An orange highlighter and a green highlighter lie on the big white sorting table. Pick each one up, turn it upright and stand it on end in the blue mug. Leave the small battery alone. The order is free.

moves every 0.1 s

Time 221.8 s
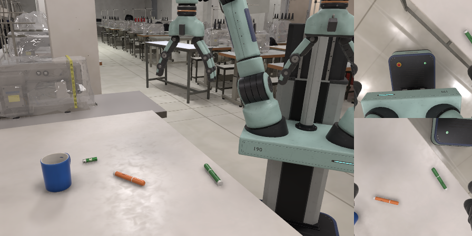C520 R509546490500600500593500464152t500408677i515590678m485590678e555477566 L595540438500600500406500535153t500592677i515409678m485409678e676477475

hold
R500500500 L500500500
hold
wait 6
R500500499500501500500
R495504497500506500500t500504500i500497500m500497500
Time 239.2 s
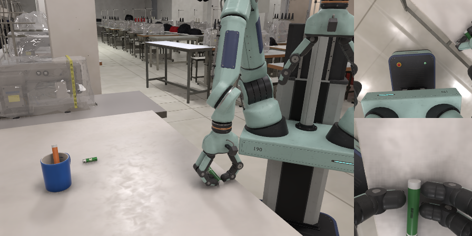C520 R536626454500600500404500471016t500480659i515518660m485519660e553485504 L595540438500600500407500535153t500592677i515409678m485409678e676477475

Rt500503500i500495500m500495500
Rt500500501i500495500m500495500
Rt500500499i500500499m500499500
Rt500502498i500499499m500499499
Rt500505497i500498498m500498498
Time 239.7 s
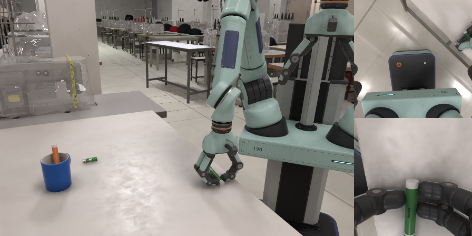C520 R536626454500600500404500471013t500480658i515515660m485515660e553485504 L595540438500600500407500535153t500592677i515409678m485409678e676477475

Rt500506497i500496498m500497498
Rt500506498i500495498m500496498
Rm500495498
hold
hold
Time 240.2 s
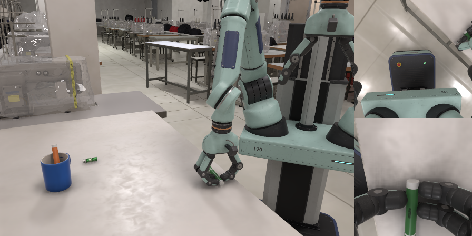C520 R536626454500600500404500471011t500482658i515515659m485515659e553485504 L595540438500600500406500535153t500592677i515409678m485409678e676477475

R498488500
R494475499499500500500
R484465498495500499500
R474461497490499498500
R466462497486499498500
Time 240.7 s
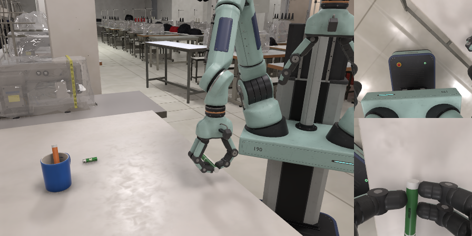C520 R529613453501600492405499470011t500482658i515515659m485515660e550481518 L595540438500600500406500535153t500592677i515409678m485409678e676477475

R462466497484499498500
R459470496484499498500
R457472495484500497500
R456474495483500497500
R456477495483499498500
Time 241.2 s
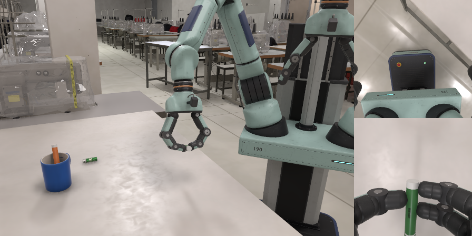C520 R507596450506593462405494470011t500482658i515515659m485515660e542480537 L595540438500600500406500535153t500592677i515409678m485409678e676477475

R456479495484499498500
R457480495484499498500
R456481495484499498500
R454482495483499498500
R452483494482499498500
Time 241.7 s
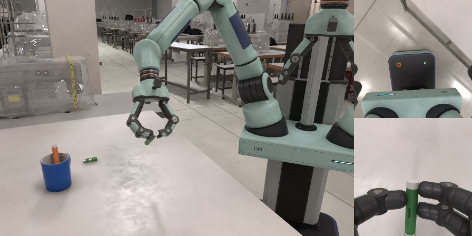C520 R483584447510577437405489471011t500482658i515515659m485515660e535484538 L595540438500600500406500535153t500592677i515409678m485409678e676477475

R451484494482499498500
R451485494482500498500
R451486494482500498500
R451487494482499497500
R451489493483499497500
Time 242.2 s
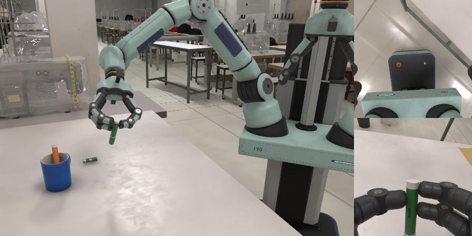C520 R456575444514553416405484474011t500482658i515515659m485515660e518496531 L595540438500600500406500535153t500592677i515409678m485409678e676477475

R451491493483500498500
R451491493482500498500
R454493493482500497500
R457497493484500497500
R463499493485500498500
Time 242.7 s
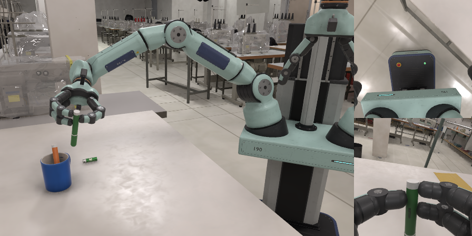C520 R430570440517525405404480478011t500482658i515515660m485515660e499521527 L595540438500600500407500535153t500592677i515409678m485409678e676477475

R471500494486500498500
R481501496490500498500
R492502498495500499500
hold
hold
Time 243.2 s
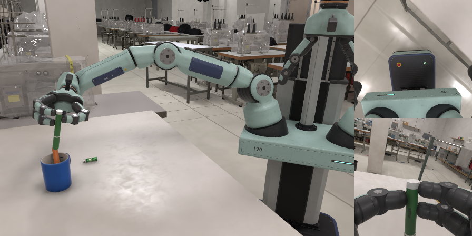C520 R421569439518511402404479480011t500482658i515515660m485515660e491537527 L595540438500600500407500535153t500592677i515409678m485409678e676477475

hold
hold
hold
R501500499
hold
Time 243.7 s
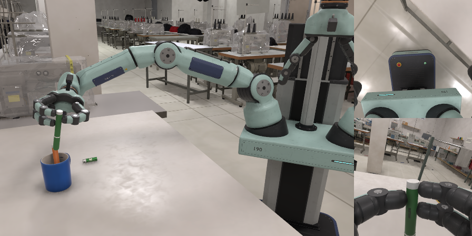C520 R421569439518511402404479480011t500482658i515515660m485515660e491536527 L595540438500600500406500535153t500592677i515409678m485409678e676477475

hold
hold
R499507499
R497516499
R493528501
R491536503
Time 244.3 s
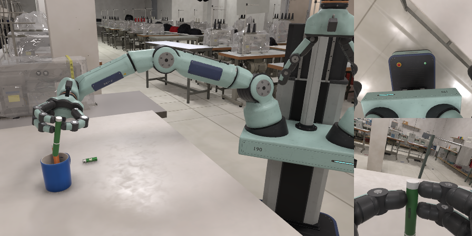C520 R419576438518511402404479480011t500482658i515515660m485515660e489542526 L595540438500600500406500535153t500592677i515409678m485409678e676477475

R491540503
R491538502
R493532502
R494525502
R496517502
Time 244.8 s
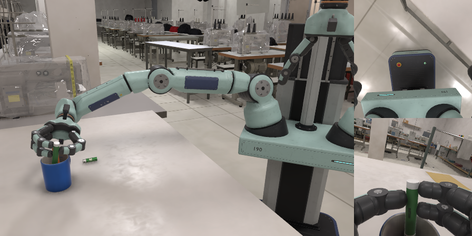C520 R415595440518511402404479480011t500482658i515515660m485515660e485561526 L595540438500600500407500535153t500592677i515409678m485409678e676477475

R498511501t500504499i500496499m500496499
R499504500t500501500i500499500m500499500
Rt500499500i500501500m500501500
R500500500
Rt500499499i500501499m500501499
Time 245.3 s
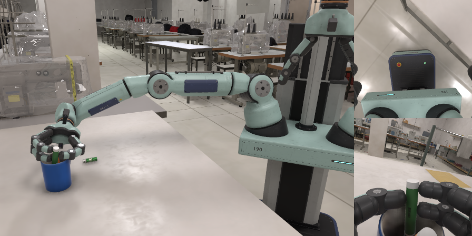C520 R414598440518511402404479480013t500480659i515516660m485516660e485564526 L595540438500600500406500535153t500592677i515409678m485409678e676477475

Ri500501499m500501499
Rt500497500i500503500m500503500
Rt500494500i500506500m500506500
Rt500496500
Ri500504500m500504500
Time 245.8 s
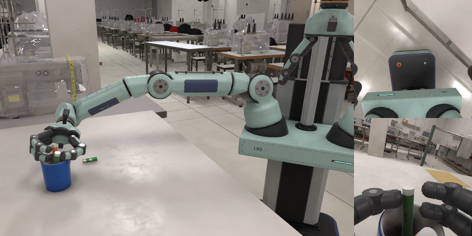C520 R414598440518511402404479480023t500475658i515521660m485521660e485564526 L595540438500600500406500535153t500592677i515409678m485409678e676477475

hold
hold
hold
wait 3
R499499500
hold
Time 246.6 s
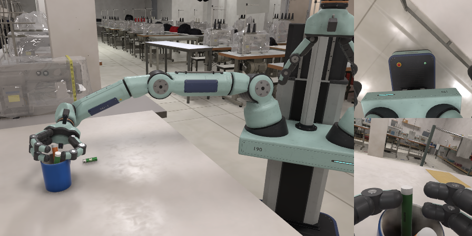C520 R414598440518511402404479480025t500475658i515523660m485523660e485565526 L595540438500600500406500535153t500592677i515409678m485409678e676477475

R500500501
hold
hold
R499490507t500499500i500502500m500501500
R498479515
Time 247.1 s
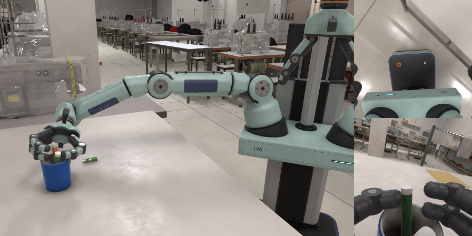C520 R414596441518511402404479480026t500475658i515523660m485523660e485563527 L595540438500600500406500535153t500592677i515409678m485409678e676477475

R496469526t500496500i500505500m500505500
R494467534t500493500i500507500m500508500
R492469538t500492501i500508500m500508500
R493473537
R495479531m500503500
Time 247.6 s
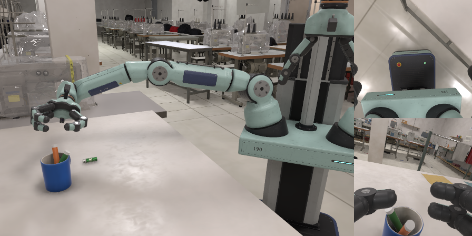C520 R411580459517511402404479481043t500467659i515532660m485532660e485553536 L595540438500600500407500535153t500592677i515409678m485409678e676477475

R497486522t500499500
R499492511
hold
hold
hold
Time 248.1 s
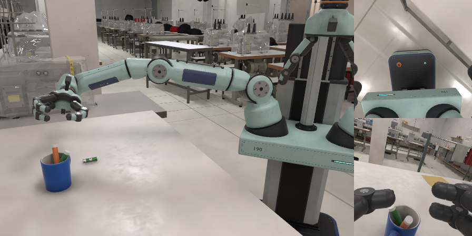C520 R410576465518511402404479480045t500466659i515533660m485533660e485552539 L595540438500600500406500535153t500592677i515409678m485409678e676477475

hold
hold
hold
hold
hold
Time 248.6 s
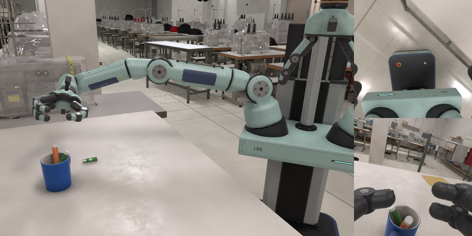C520 R410576465518511402404479480045t500466659i515533660m485533660e485553539 L595540438500600500406500535153t500592677i515409678m485409678e676477475

hold
hold
hold
hold
hold
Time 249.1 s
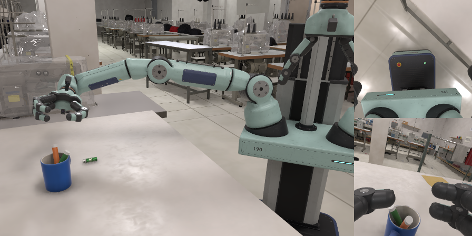C520 R410576465518511402404479480045t500466659i515533660m485533660e485553539 L595540438500600500406500535153t500592677i515409678m485409678e676477475

done
